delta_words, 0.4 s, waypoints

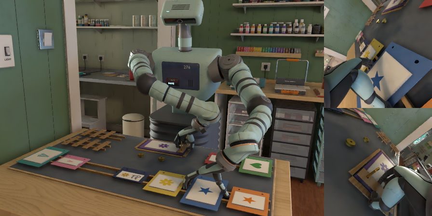R 100 473 1152, -3 100 0, -92 -3 39, 10, tips 14 23 91, 15 54 92, 5 37 55. L 145 473 805, -3 100 -8, 93 0 -38, 81, tips 13 25 95, 18 -104 95, 3 -105 96. Base. Camera 1267, 0 24 97, 100 -2 0

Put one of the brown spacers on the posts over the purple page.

R right 0 close 10t501502499i500496499m500501499 L down 6 away 1t500500500i500500500m500500500 B500500500
